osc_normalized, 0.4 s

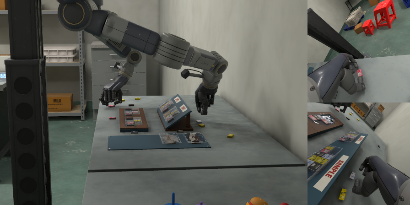R 513 61 32, 0 -1 -100, -7 100 -1, 17, tips 17 25 106, 17 69 108, 7 44 74, -10 40 66, -21 39 60. L 170 389 4, -1 0 -100, 84 54 0, 17, tips 17 -25 106, 17 -69 108, 7 -44 74, -10 -40 66, -21 -39 59. Base. Camera 191 -1601 407, 8 98 -19, 100 -8 0

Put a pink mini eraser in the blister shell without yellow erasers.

[0.000, 0.000, 0.000, 0.000, 0.000, 0.000, 0.66, 0.000, 0.000, 0.000, 0.000, 0.000, 0.000, 0.000, 0.000, 0.000, 0.000, 0.000, 0.000, 0.000, 0.000, 0.000, -0.002, 0.000, -0.022, 0.000, 0.000, 0.000, 0.81, 0.000, -0.028, 0.000, 0.000, 0.045, 0.001, 0.000, 0.000, 0.000, 0.000, 0.000, 0.000, 0.000, 0.000, 0.000, 0.000, 0.000, 0.000]
